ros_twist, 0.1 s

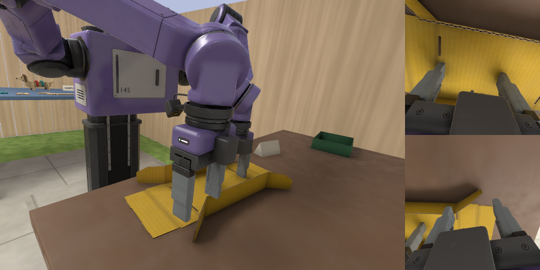R 587 -159 68, -1 0 -100, 12 -99 0, 69. L 512 34 14, 0 0 -100, -11 -99 0, 94. Base. Camera 772 -368 254, -65 71 -27, 72 69 10

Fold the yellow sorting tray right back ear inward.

right_twist: {linear: {x: -0.030, y: -0.008, z: 0.004}, angular: {x: -0.01, y: 0.04, z: 0.00}}
right_gripper: {position: 0.064}
left_twist: {linear: {x: 0.000, y: 0.000, z: 0.000}, angular: {x: 0.00, y: 0.00, z: 0.00}}
left_gripper: {position: 0.094}
cmd_vel: {linear: {x: 0.000, y: 0.000}, angular: {z: 0.00}}
